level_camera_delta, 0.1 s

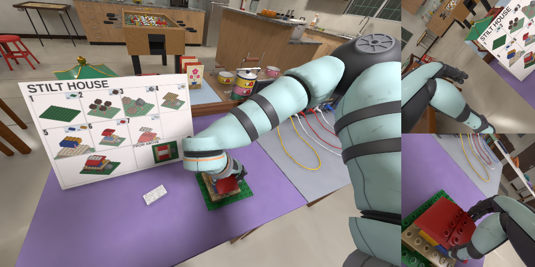R 113 390 219, 0 100 0, 94 0 34, 58, tips 12 5 104, 17 75 105, 3 76 105. L -406 90 34, 0 100 0, 34 0 -94, 81, tips 13 10 103, 18 -89 104, 3 -90 105. Base. Head -21 29. Camera 1244, 7 69 72, 99 -10 0

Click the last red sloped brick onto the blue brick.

R499506499500500500485t502526496i500482499m500492499 L500500501 B500500500 E501500
